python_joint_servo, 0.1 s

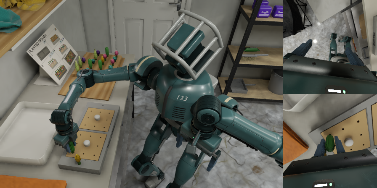R joints 83 42 -79 84 -96 95 -71, 530 -239 89, 0 0 -100, -93 -38 0, 31. L joints 138 59 -95 111 -52 114 -120, 319 260 352, 0 0 -100, 0 -100 0, 110. Torso joints 363. Base. Camera 727 416 960, -54 -53 -66, -71 70 2
right.servo_j([1.445, 0.730, -1.384, 1.462, -1.672, 1.664, -1.240])
right.gripper.move(0.031)
left.servo_j([2.411, 1.031, -1.656, 1.945, -0.902, 1.981, -2.102])
left.gripper.move(0.110)
torso.move(0.363)
base.move(0.000, 0.000, 0.000)

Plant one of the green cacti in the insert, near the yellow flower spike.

right.servo_j([1.444, 0.732, -1.384, 1.464, -1.673, 1.662, -1.238])
right.gripper.move(0.040)
left.servo_j([2.412, 1.031, -1.655, 1.945, -0.902, 1.982, -2.101])
